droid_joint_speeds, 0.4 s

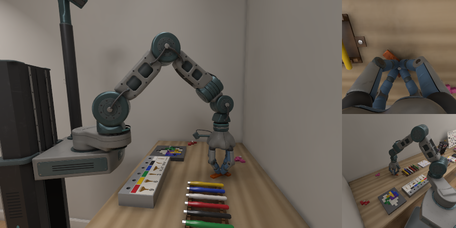R joints 46 -48 36 103 0 41 -22, 572 -104 26, 0 0 -100, 91 42 0, 9, tips 0 -13 158, 14 0 157, 0 15 158, -14 0 157. Torso joints 579. Base. Camera 291 -711 340, 14 98 -13, 99 -14 -3

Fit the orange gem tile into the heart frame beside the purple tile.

[0.07, -0.12, -0.24, -0.02, 0.00, 0.26, 0.03, 1.00, 0.000, 0.000, 0.000, 0.000, 0.000, 0.000, 0.000, 0.000, 0.000, 0.000, 0.000, 0.000, -0.004, 0.000, 0.000, 0.000]
